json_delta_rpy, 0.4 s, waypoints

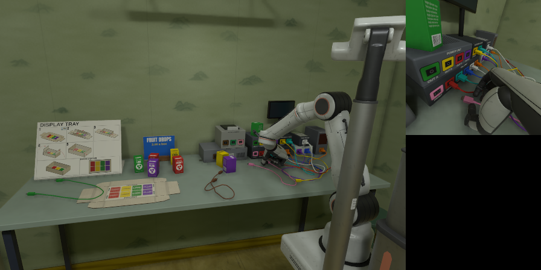R 708 -19 818, 42 6 -91, 25 -97 5, 10, tips 25 45 154, 24 92 157, 9 61 105, -14 57 93, -30 55 84. Base. Camera -563 670 1391, 94 -21 -27, -21 -98 1

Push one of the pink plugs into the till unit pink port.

{"arm": {"position": {"x": -0.9, "y": 0.5, "z": -4.2}, "rotation": {"roll": -0.2, "pitch": 0.1, "yaw": 0.0}, "grip": 0.03, "thumb": {"thumb_x": -1.2, "thumb_y": 4.0, "thumb_z": 0.6}, "index": {"index_x": 0.9, "index_y": -6.2, "index_z": -0.5}, "middle": {"middle_x": 0.0, "middle_y": 0.5, "middle_z": 0.5}, "ring": {"ring_x": -0.1, "ring_y": 0.1, "ring_z": -0.3}, "little": {"little_x": 0.1, "little_y": 0.1, "little_z": 0.4}}, "base": {"forward": 0.1, "left": 0.1, "turn_left": 0.0}}
